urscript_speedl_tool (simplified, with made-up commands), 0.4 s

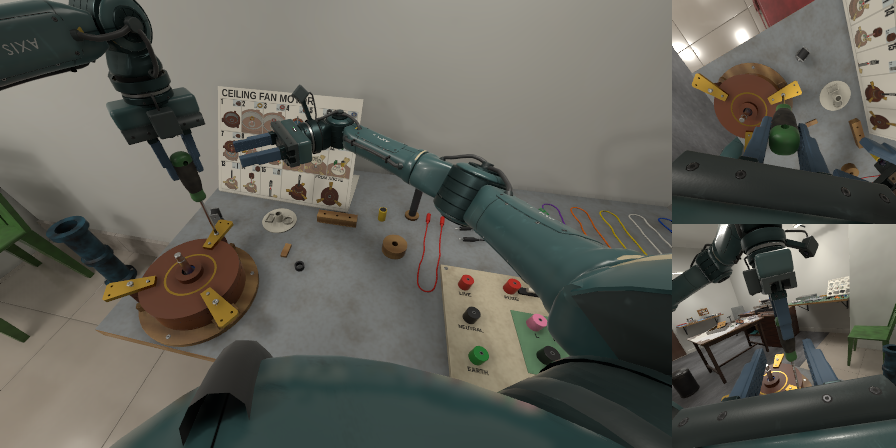R -178 253 439, -89 0 -45, -45 -1 89, 48. L -273 257 392, -1 100 0, 78 0 63, 32. Base. Head -18 46. Camera 506, 0 72 70, 100 0 0

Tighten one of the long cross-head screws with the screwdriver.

right: speedl(in_tool([0.000, 0.000, 0.000, 0.00, 0.00, 0.00]), a=5)
right: rq_move(143)
left: speedl(in_tool([-0.004, -0.018, -0.030, 0.02, -0.01, -0.14]), a=5)
left: rq_move(254)
set_base([0.000, 0.000, 0.000])
set_head([0.00, 0.00])
